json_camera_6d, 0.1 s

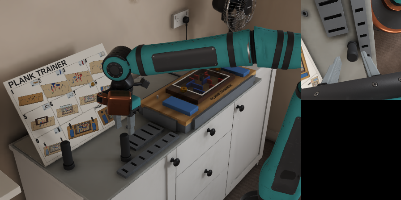R -82 88 1159, 3 86 51, 76 31 -57, 46. Camera 792, -3 -86 -50
{"arm": {"position": [-0.082, 0.088, 1.159], "rotation": [0.653, -0.399, 0.644, 0.757, 0.313, -0.574], "gripper": 0.046}}

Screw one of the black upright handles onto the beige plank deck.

{"arm": {"position": [-0.083, 0.101, 1.161], "rotation": [0.653, -0.399, 0.644, 0.756, 0.313, -0.575], "gripper": 0.046}}
